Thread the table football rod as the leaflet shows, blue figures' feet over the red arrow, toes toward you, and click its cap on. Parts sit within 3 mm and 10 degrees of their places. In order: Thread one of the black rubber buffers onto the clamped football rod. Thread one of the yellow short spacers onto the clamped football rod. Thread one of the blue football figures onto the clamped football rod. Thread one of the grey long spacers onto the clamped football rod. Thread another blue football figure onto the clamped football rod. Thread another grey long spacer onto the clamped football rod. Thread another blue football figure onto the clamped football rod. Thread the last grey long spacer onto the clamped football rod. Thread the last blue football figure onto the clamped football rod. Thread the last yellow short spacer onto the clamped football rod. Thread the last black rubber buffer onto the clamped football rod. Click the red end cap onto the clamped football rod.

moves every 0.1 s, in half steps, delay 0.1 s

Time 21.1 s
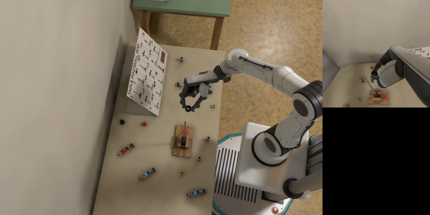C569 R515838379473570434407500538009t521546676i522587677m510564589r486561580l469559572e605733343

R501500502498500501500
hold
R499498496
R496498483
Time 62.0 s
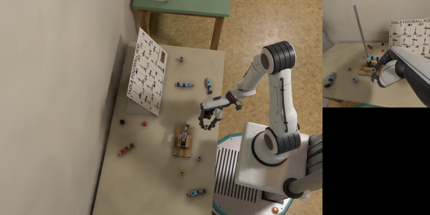C569 R540895378481578440405500530003t521548676i523582678m509562593r486558582l470558574e594747384

R479374522t503517495r500502498l500501498
R475376513497502502500
R466378504497502502500
R458378492497502499500m500501499r499502499
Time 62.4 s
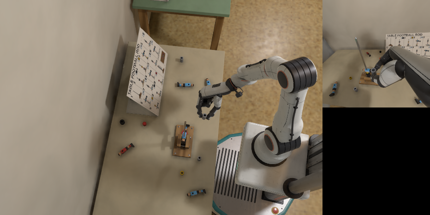C569 R534869382479577440405500532004t522548676i523582678m509563590r486560580l469560572e601735358

R451386478497504499500
R445396465
R441412456497504502500
R441432453
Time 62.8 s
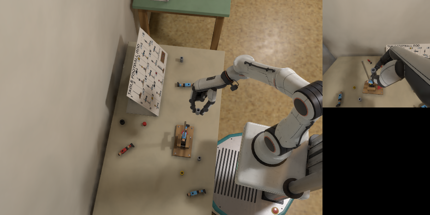C569 R523845377479577440406501535004t522548676i523582678m509564589r485561579l469560572e609733337

R450456452498502504500
R458474456498504504500
R474498469
R489514484
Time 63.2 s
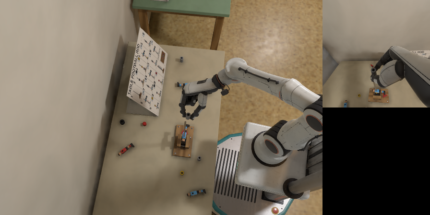C569 R513837368477577441407501537004t522548676i523582678m509564589r485561579l469560572e614733331

R497514495
hold
R500500500500500500500
hold
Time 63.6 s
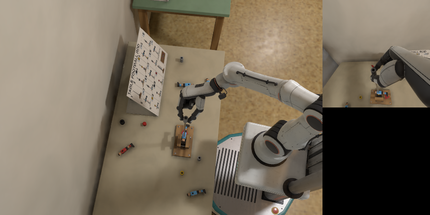C569 R512839366476576440407500537004t522548676i523582678m509564589r485561579l469560572e613733332

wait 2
R500500500
R500502500
R500506500
R500508500
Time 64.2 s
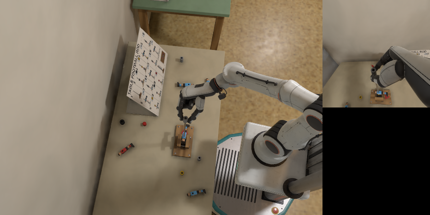C569 R512840366477577440407500537004t522548676i523582678m509564589r485561579l469560572e613733333

R501508502
R501508502
R500510500
R500510500
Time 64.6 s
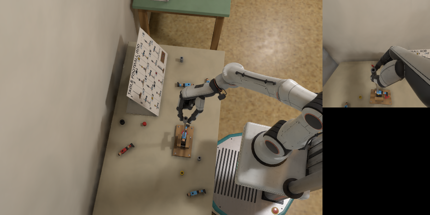C569 R512842366476577440407500537004t522548676i523582678m509564589r485561579l469560572e612733334

R500510500
R501508502
R500510500
R500508500
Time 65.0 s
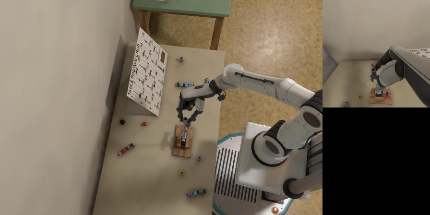C569 R512844366477577440407500537004t522547676i523582678m509564589r485561579l469560572e610733336

R500504500
hold
hold
R500514500
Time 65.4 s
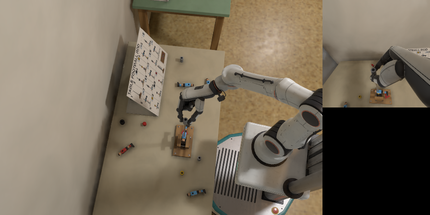C569 R512845366477577440407500537004t522547676i523582678m509564589r485561579l469560572e610733336

R500530500
R500546500
R501558502t503518495
R501574502
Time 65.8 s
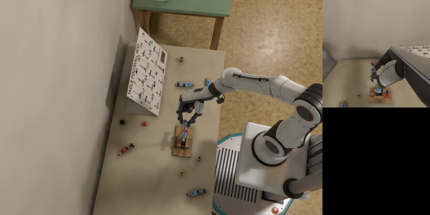C569 R512854366477577440407501537004t522547676i523582678m509564589r485561579l469560572e604733343

R500584500501502502500
R500586500
R501586502
R500588500
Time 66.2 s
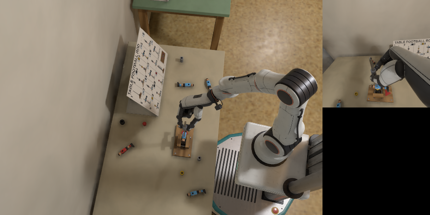C569 R512873366476576440407500537004t523547677i523582678m509564589r485561579l469560572e591737359

R500588500
R500578500
R502572499i502484495
R500560500
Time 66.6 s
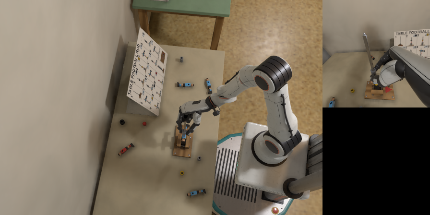C569 R512891366476576440407500537004t523547677i523582678m509564589r485561579l469560572e578747375

R500546500
R502534499
R500522500
R500510500
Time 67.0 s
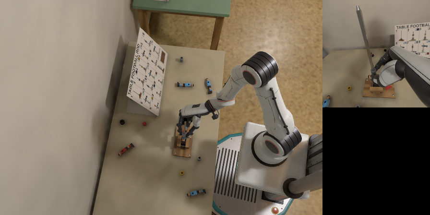C569 R512899366476576440407500537004t523547677i523582678m509564589r485561579l469560572e572753381

hold
hold
R501500502t501514496i501488496
Rt500505499i500496499
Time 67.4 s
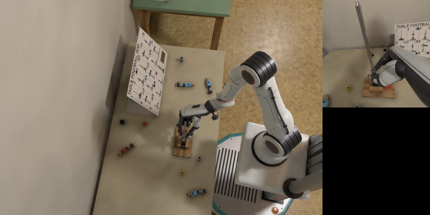C569 R512900366476577440407500537004t523547677i523582678m509564589r485561579l469560572e572753381

R501498502t500499500i500501500
R501498502t500499500i500501500
R502498503t500499500i500502500
R503498505t500498500i500502500
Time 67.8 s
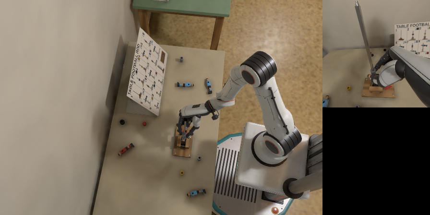C569 R512900367476577440407500537008t523545677i523584678m509564589r485561579l469560572e573753382

R506494513t499495500i499507500m500499502r500499502l500499502
R510490522t499492499i499510499m500500503
R516484537500510500500t499495500i499509500m500498510r500497509l501497507
R519480552500522500500t499498500i499505500m500499506r500498506l502496506
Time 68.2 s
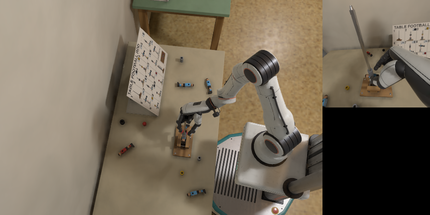C569 R514898372474577441408500540019t522538677i522593678m510563593r485559582l468558575e576751382

R516474569500536500500m499499510r501497506l501498507
R508474579498546501500m499500507r501498505l500500504
R500482588498552501500m499500507l500501504
R494492597500556500500r500500503
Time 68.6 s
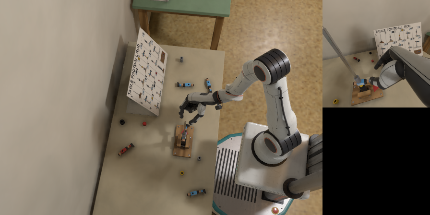C569 R515893390456576452426500567019t522538677i522595678m509561603r487556591l469556582e583748381

R496504597500556500500m500500502r499501502l501500502
R503512593500556500500r499501502l501499501
R509522584500558500500r500501502l501499501
R517528574501558502500m500501501
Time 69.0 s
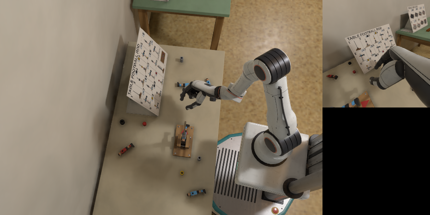C569 R515895411440575473460501592019t522538677i522595678m509561605r486557593l470556584e581749382

R524532563501556502500
R530536554500556500500
R537538547502558499500
R542538539503558501500
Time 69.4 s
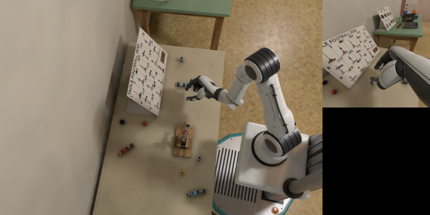C569 R521903426433575500501501600019t522538677i522595678m509562605r486557594l470555585e573755386

R544538533503558501500
R546540529502558499500
R550540524502558499500
R550538519502558499500
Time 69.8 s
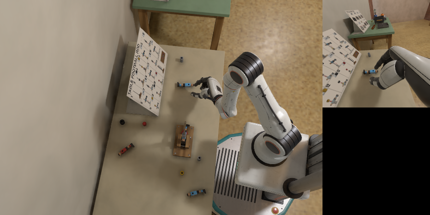C569 R532911434439574527542501591019t522538677i522595678m509562605r486557594l470555585e561763386

R550538516502560499500
R551538514499560498500
R550536509499558498500
R546534507501558497500
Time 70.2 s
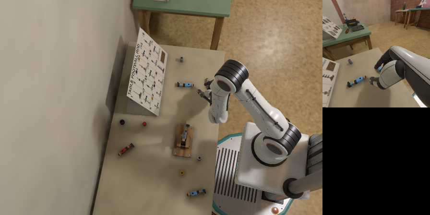C569 R544918439456574550576501565019t522538677i522595678m509562605r486557594l470555585e550771382

R541532506501556497500
R532528504499550498500
R524522503499542498500
R516518501500536500500
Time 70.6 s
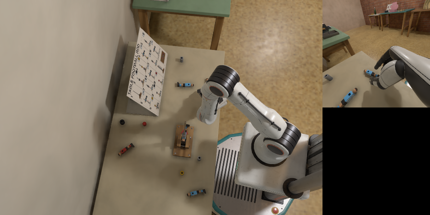C569 R553924441477574563594500533019t522538677i522595678m509562605r486557594l470555585e544777381

R508514502500528500500
R503508501499518498500
R500504500499508498500
R500500500
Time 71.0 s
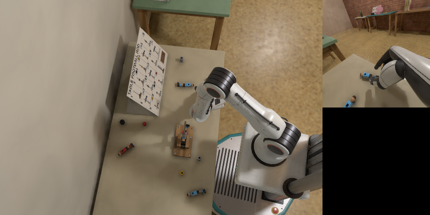C569 R554926441487574566598500519019t522538677i522595678m509562605r486557594l470555585e543780381

hold
hold
hold
R499502513
R495508528500498500500
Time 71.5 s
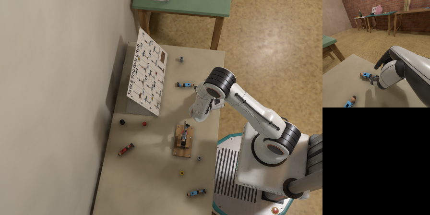C569 R554927442487574566598500519019t522538677i522595678m509562605r486557594l470555585e543781382

R493514539500496500500
R493518543501496502500
R496524537501496502500
R497526524
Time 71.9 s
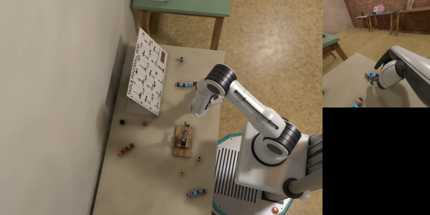C569 R552931451485574565598500522019t522538677i522595678m509562605r486557594l470555585e544785388

R496522512500498500500
R499516506
hold
hold
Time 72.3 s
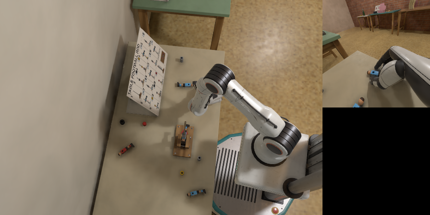C569 R552935453485574565597500522019t522538677i522595678m509562605r486557594l470555585e544789390

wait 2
R503500498t500504500i500497500
Rt500506500i500494500
R504498499t500506500
Rt500505500i500494500
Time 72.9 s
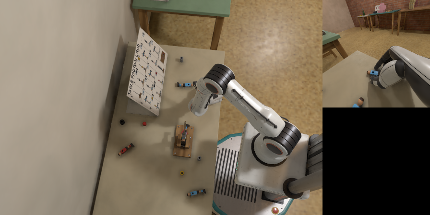C569 R552935453485574565597500523013t522542677i522592678m509562605r486557594l470555585e544789390

Rt499505500i500494500
Rt499505500i500494500
Rt500505500i501494500
Rt500503500i500498500
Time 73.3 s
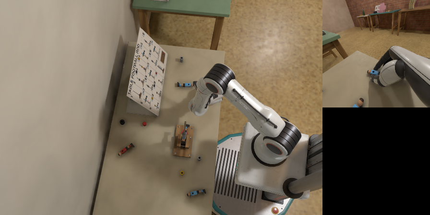C569 R552935453485574565597500523005t521548677i522585679m509562605r486557594l470555585e544789390

Rt501507498i501493498m500500499r500500499l500500499
Rt501513495i502486495m500499495r500500496l500500496
Rt502518493i503482493l501500496
Rt502518494m500500495r500500496l501501496
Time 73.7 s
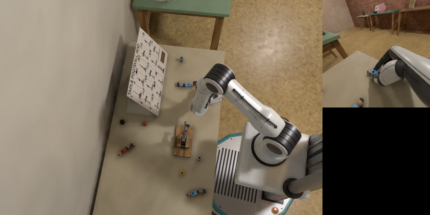C569 R552935453485574565597500523002t521549677i522583678m509562603r486557591l470555582e544789390

R500496500t502519494i503483494m500500495r499500496l501501496
R500484500r499500496
R502468499500498500500m500500496r500501496l500501497
R502456499500486500500m500500496r500501496l500501497
